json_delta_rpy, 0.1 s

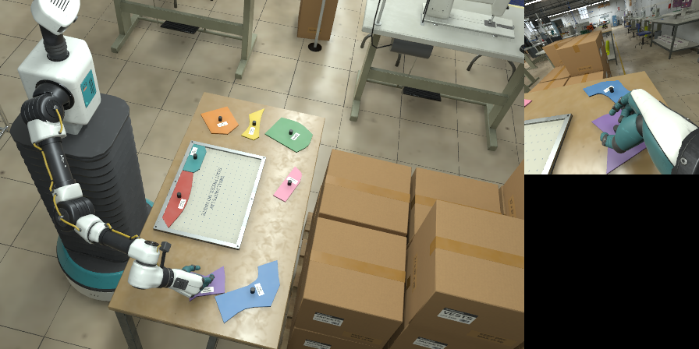R 607 -440 67, 25 70 -67, 94 -34 0, 23, tips 15 20 124, 15 73 126, 6 44 74, -10 40 66, -21 39 59. Base. Camera 837 -1140 1517, -7 62 -78, 97 21 8

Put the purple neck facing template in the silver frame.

{"arm": {"position": {"x": 2.2, "y": -3.2, "z": -5.5}, "rotation": {"roll": 0.1, "pitch": -0.2, "yaw": -0.9}}}
